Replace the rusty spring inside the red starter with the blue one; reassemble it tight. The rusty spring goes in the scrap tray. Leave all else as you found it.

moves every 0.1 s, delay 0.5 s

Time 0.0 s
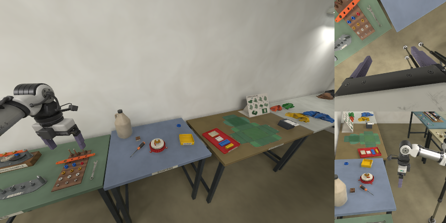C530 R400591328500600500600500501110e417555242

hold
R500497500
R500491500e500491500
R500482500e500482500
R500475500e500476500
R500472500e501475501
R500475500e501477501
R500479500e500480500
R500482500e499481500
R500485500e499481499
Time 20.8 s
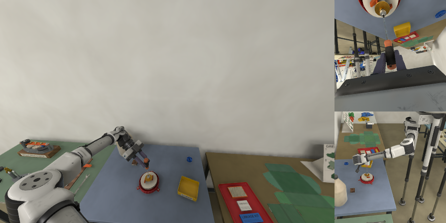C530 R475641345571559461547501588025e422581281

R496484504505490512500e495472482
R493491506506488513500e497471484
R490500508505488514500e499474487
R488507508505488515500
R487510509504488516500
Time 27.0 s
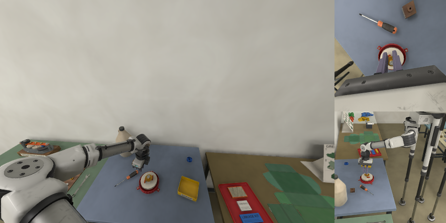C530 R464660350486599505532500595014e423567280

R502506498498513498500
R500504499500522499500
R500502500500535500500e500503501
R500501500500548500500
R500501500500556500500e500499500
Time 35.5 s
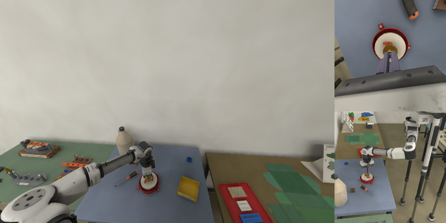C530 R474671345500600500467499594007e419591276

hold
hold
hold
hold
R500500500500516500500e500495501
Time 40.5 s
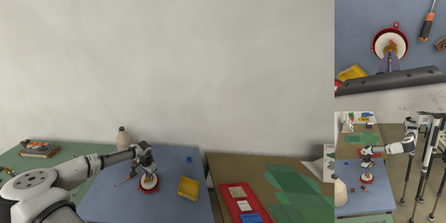C530 R474670345500600500419500559007e421578280

R499500500500441500500e499501498
R499499500500440501500
R499499500500440501500
R499499500500441500500e499502498
R499499500500441500500
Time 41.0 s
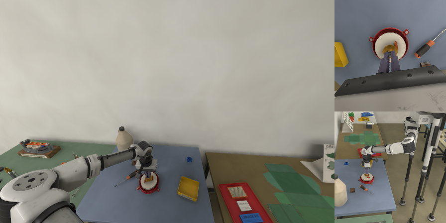C530 R474671345500600500400500505007e421579279

R499499500500440500500e501500501
R499499500500440501500
R499499500499441501500
R499499500499441500500e500503500
R499499499500441500500
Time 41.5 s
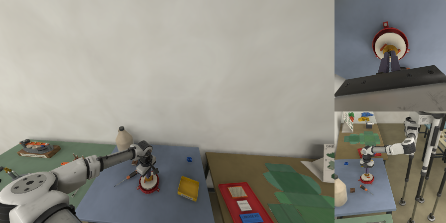C530 R474670345501600500454501411007e420580279

R499499499500440501500
R499499499500440500500e499503498
R499499499499441500500
R499498499499441500500e500502500
R499498499499440500500
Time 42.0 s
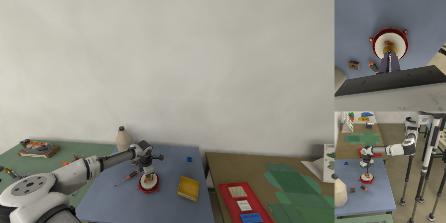C530 R474670345500600500553500415007e420581278

R499498499500440500500e500503499
R499498499500441500500
R499498499499441500500e499505499
R499498499499441500500
R500498499500441500500e499503498
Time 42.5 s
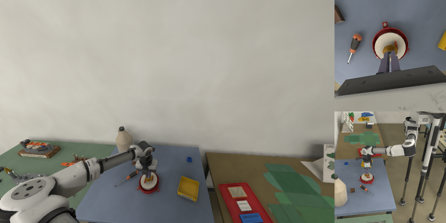C530 R474671345500600500600500503007e420584277

R500498499500440501500
R500498499500440500500e500504499
R500498499500442500500
R500498500500448500500e499504498
R500497500500457500500
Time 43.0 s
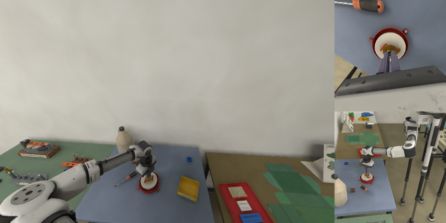C530 R474670345500600500549500587007e419587276

R499497500500474500500
hold
hold
hold
R500497500500500500510
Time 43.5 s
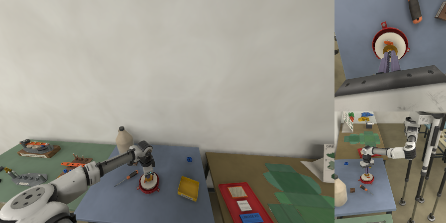C530 R474670345500600500455500589007e419589276

R500497500500500500507
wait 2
R500501500500509500500
R500501500500524500500e501497502
R500501500500540500500
R500500500500551500500e501491503
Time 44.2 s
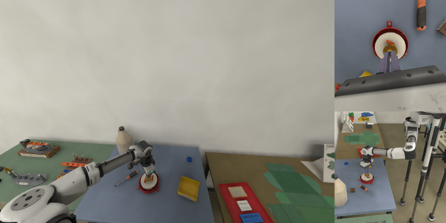C530 R474670345500600500441500581012e419590275

R500501500500557500500
R500500500500559500500e500492501
R500500499500559500500
R500500500500559500500e501492502
R501501500500560500500
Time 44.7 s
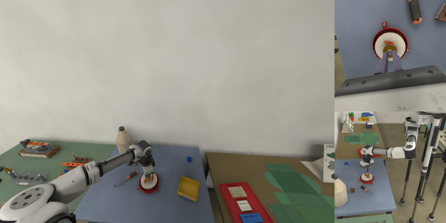C530 R474669345500600500468500595014e419589276

R500500500500560500500e501494502
R500500500500559500500
R500500500500559500500e501493502
R500500500500559500500
R500500500500560500500e501493502
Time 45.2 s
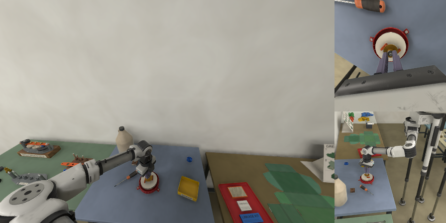C530 R474670345500600500563500578014e419586277

R500500500500560500500
R500500500500559500500
R500501500500559500500e500496500
R500500500500559500500
R500500500500560500500e500494500
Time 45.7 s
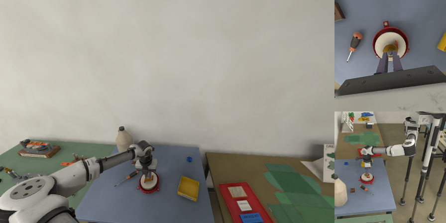C530 R474670345500600500599500485014e420583278

R500500500500560500500
R500500500500559500500e501496502
R500500500500559500500
R500500500500559499500e501494501
R500501500500559499500
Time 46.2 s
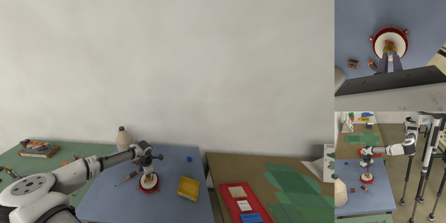C530 R474670345500600500546500411014e420581278

R500500500501560500500
R500500500501560500500e501497501
R500500500500559500500
R500500500500559500500e502496503
R501501500500556500500
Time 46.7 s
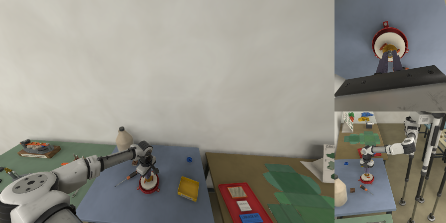C530 R474670345500600500439500421014e421580279

R500500500500549500500
R500500500500534500500
R500500500500517500500
hold
R500500500
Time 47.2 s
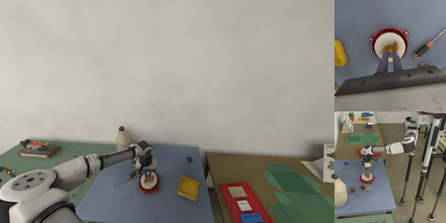C530 R474670345500600500401500513014e421578279

R500500500500500500486
hold
hold
hold
hold
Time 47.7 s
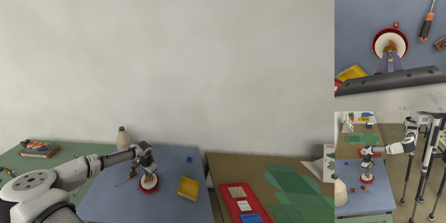C530 R474670345500600500420500559014e421579279

hold
hold
hold
R500500500500485500500e501497501
R500500500500469500500
R500499500500454500500
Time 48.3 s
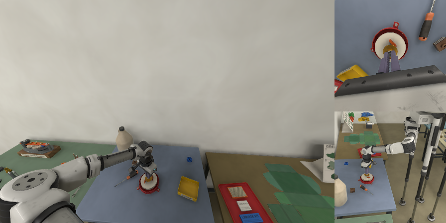C530 R474670345500600500420500560007e421578279

R500499500500446500500e500501500
R500499500500442500500
R499499500500441500500e501500501
R499499500500440500500
R499499500500440500500e499501498
R499498500500441500500
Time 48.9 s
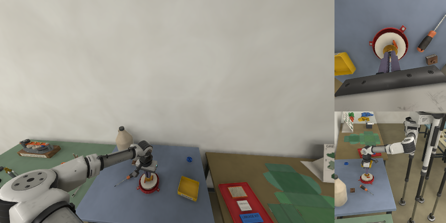C530 R474670345500600500401500517007e421578279

R499498500500441500500e501501501
R499498500500440501500
R499498500499442501500
R499498500499449500500e500500500
R499498500500459500500
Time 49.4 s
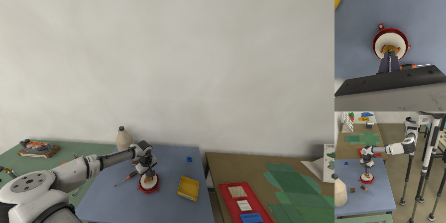C530 R474670345500600500428500431007e421579279

R499498500500476500500
R499499500500490500500
hold
hold
R500500499500501501524
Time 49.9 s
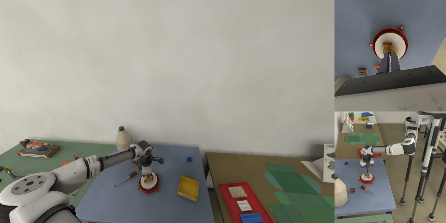C530 R474670345500600500526500403007e420581278

hold
hold
R499500500
hold
hold
hold
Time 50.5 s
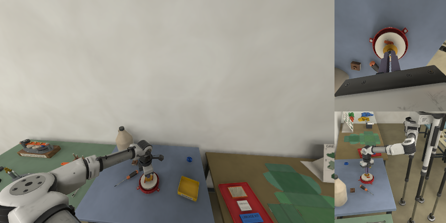C530 R474669345501600500540500408007e420580278

R501502500500505500500
R501504500500511500500
R500505500500516500500
R500505500500518500500
R500505500500519500500
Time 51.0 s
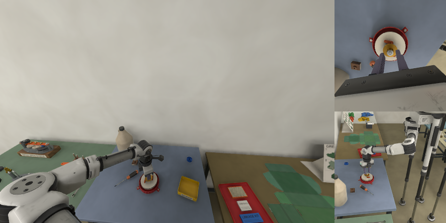C530 R474669345500600500539500408031e420580278

R500506501500518500500
R500504501500514500500e501500502
R500503500500510500500e501497502
hold
hold
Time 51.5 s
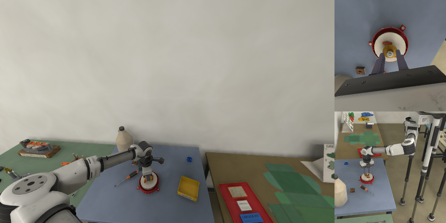C530 R474671345500600500520500402031e420581279

hold
hold
hold
hold
hold
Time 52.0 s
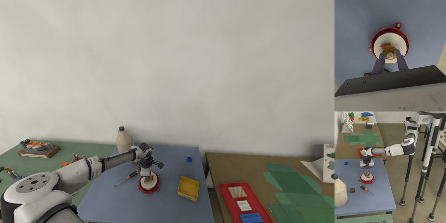C530 R474673345500600500499500400031e421582279

hold
hold
R500502500
R500503500500500500469
hold
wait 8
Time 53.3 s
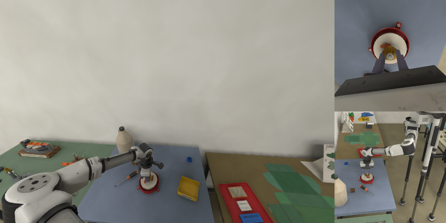C530 R474674345500600500499500400031e421582280

hold
R500498500
R500496500500499500500
R500496500500492500500
R500497500500485500500
R500498500500481500500
R500498500500481500500
R500499500500480500500
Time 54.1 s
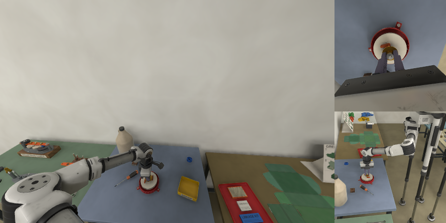C530 R474674345500600500499500400019e421582280

R500499500500482500500e500498500
R500499500500488500500
hold
hold
hold
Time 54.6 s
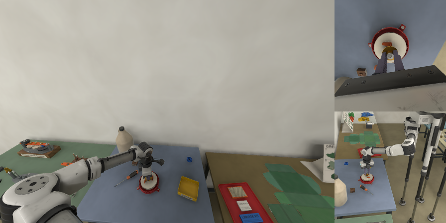C530 R474672345500600500519500402019e420582279

R500492500
R499485499
R495480496500501500500
R489481491500503500500
R480488484500504500500
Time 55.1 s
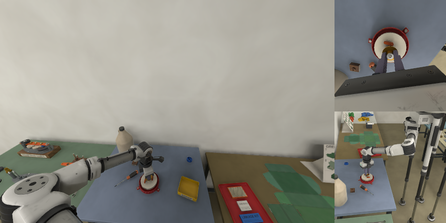C530 R474672345500600500539500408019e420582279

R472495478500504500500e489491467
R468500475500504499500e490492464
R468501475500505500500
R468502475500505500500
R469503475500505500500
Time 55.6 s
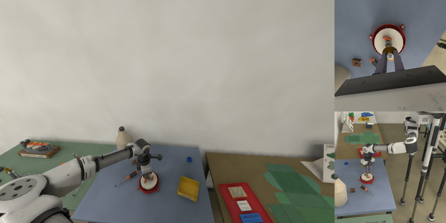C530 R471664343500600500537500407019e419578275

R472511478499505500500
R476520481499505500500
R485531488500505500500e498513491
R492536494500505500500
R498536499500505500500
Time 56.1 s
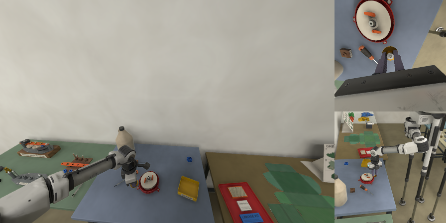C530 R455664330500600501529500404019e414574257

R500532500500504500500
R500524500
R500516500
R500511500
R500509500
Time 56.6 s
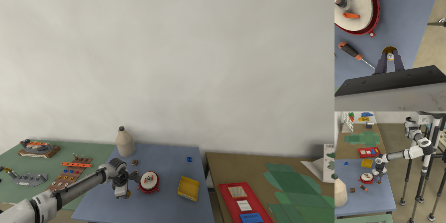C530 R446677323500600500521500402019e412579248

hold
hold
R500502500
R500501500
R500500500
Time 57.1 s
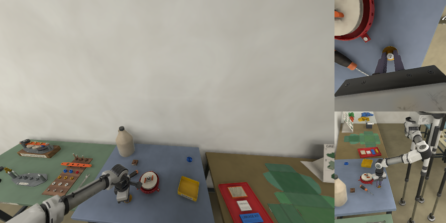C530 R446688323500600500518500402019e412587250

hold
hold
R501500500500500500512
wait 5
R499494500
R499483500
R500469500500502500500e500477496
